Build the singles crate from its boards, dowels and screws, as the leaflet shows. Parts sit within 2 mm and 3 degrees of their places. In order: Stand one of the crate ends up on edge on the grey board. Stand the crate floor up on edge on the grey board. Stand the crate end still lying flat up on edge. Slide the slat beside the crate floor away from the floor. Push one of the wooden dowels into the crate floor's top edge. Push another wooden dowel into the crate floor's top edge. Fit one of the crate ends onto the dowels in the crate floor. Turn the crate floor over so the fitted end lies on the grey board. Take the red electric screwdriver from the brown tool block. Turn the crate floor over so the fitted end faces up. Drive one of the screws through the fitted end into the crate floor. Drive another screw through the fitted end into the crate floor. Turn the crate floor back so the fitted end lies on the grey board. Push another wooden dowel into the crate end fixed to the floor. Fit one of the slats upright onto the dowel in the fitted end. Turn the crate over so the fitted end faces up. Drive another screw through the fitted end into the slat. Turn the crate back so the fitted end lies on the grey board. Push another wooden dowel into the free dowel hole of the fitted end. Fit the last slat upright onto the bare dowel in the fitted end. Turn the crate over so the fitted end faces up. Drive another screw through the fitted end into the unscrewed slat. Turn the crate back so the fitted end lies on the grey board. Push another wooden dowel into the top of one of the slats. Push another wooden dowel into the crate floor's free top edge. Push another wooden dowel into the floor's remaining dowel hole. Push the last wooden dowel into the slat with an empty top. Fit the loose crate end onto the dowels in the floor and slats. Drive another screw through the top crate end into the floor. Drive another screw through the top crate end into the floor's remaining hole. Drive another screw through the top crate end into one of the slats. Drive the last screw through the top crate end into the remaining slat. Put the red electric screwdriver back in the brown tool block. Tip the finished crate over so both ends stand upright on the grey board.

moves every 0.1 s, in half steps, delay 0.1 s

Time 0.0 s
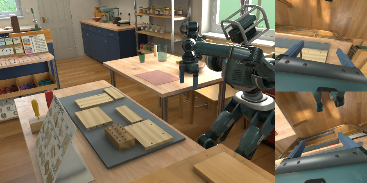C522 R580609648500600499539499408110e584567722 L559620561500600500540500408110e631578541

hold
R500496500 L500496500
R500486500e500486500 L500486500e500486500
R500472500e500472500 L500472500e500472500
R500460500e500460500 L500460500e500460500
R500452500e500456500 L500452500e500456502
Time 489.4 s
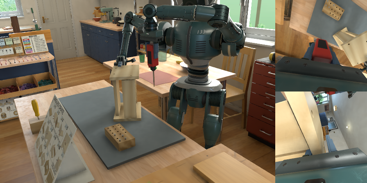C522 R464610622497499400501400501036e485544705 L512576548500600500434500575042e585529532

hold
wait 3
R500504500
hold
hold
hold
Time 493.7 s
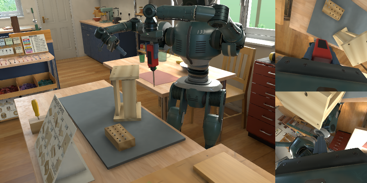C522 R473594648571565472466566567000e491555712 L512576548500600500434500575042e585529532

R502504482469454540500
R499508480471452540500
R499510480475452542500
R497512480479452543500
R495514478484452544500
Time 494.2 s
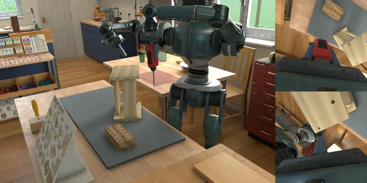C522 R474595643554582480422557525000e491559712 L512576548500600500434500575042e585529532

R495518476490450546500e487518496
R493522475494450547500e483514490
R488526473500452546500e476508485
R487528476506456546500e471504480
R487528477509464539500
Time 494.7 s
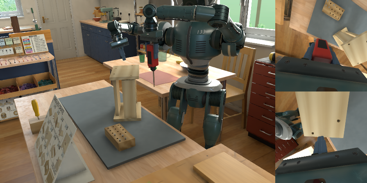C522 R472600637521597491404519480000e487562710 L512576548500600500434500575042e585529532

R490522483510474529500
R495512491506486515500
hold
hold
hold
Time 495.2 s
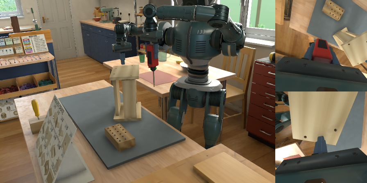C522 R470605633500600500408500461000e481562707 L512576548500600500434500575042e585529532

R500508502
R500522500
R502532500
R500530500
R500528502
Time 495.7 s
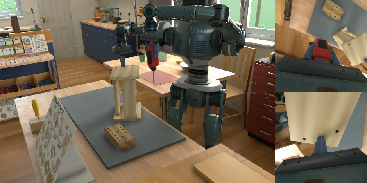C522 R470609633500600499408499462000e482561707 L512576548500600500434500575042e585529532

R500536502
R500538502
R500538502
R500540502
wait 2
R500536502
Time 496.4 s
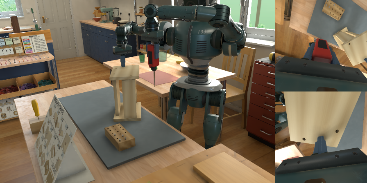C522 R470609633499600498408498462000e483561708 L513576548499600500434500575042e585529532

R500534502
hold
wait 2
R498506500502500498500
R500506500
R500494500
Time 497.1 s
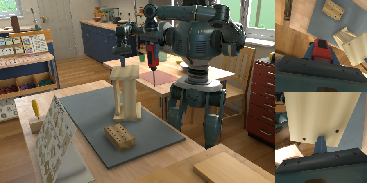C522 R469609633500600499408499461000e483561707 L512576548500600500434500575042e585529532

R504482498502500500500
R500480472
R498488442
R497496416
R500500403
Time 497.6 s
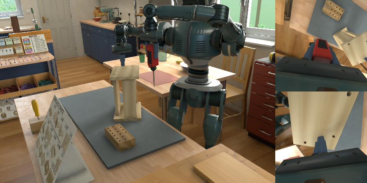C522 R469606625500600500408500461000e476562701 L512576548500600500434500575042e585529532

R501500397
R499500397
R499500397
R499502401
R499504411e472510409
